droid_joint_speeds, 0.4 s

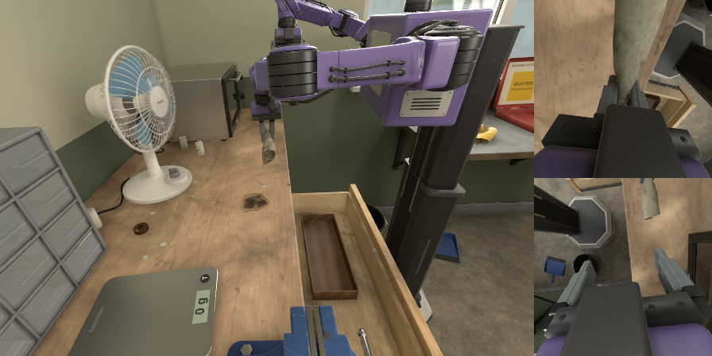R joints 130 76 71 123 -23 -103 -18, 387 -222 443, -3 37 -93, 99 15 3, 94. L joints 90 19 81 97 -62 -97 27, 450 -5 245, 0 -1 -100, -98 -17 0, 20. Torso joints 816. Base. Camera 340 810 592, 13 -84 -53, -99 -11 -5

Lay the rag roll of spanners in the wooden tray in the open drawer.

[0.00, 0.01, 0.00, 0.00, 0.00, 0.00, -0.01, 0.00, 0.06, 0.68, -0.01, 0.57, 0.11, -0.08, -0.14, 0.89, 0.002, 0.000, 0.000, 0.000]
